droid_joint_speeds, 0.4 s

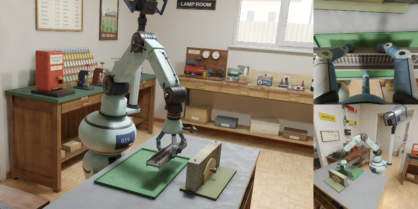R joints 17 38 88 2 49 86, 534 -167 104, 1 -1 -100, -25 -97 0, 72, tips 0 -44 146, 35 17 146, -41 24 146. Torso joints 310. Base. Camera 1341 -1247 615, -63 75 -22, 76 65 6

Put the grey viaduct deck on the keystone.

[-0.22, 0.15, -0.81, -0.03, 0.61, 0.24, 0.60, 0.000, 0.000, 0.000, 0.000, 0.000, 0.000, 0.000, 0.003, 0.003, 0.000, 0.000, 0.000, 0.000]
